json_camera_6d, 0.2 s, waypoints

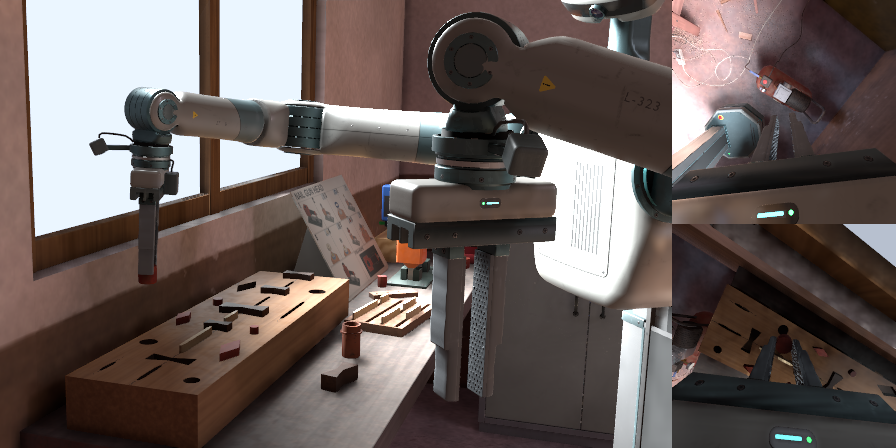R -316 68 1397, -7 98 17, -9 -17 98, 29. L 105 129 686, -3 99 17, -92 4 -38, 21. Base. Camera 528, 2 -99 -17
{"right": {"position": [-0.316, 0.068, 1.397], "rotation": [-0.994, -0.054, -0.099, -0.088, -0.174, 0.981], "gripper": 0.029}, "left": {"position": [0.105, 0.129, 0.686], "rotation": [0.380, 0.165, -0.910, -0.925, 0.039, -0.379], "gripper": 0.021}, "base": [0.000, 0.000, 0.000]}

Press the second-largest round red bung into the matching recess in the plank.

{"right": {"position": [-0.317, 0.121, 1.405], "rotation": [-0.993, -0.056, -0.100, -0.089, -0.171, 0.981], "gripper": 0.019}, "left": {"position": [0.105, 0.130, 0.686], "rotation": [0.380, 0.164, -0.910, -0.925, 0.039, -0.379], "gripper": 0.021}, "base": [0.000, 0.000, 0.001]}
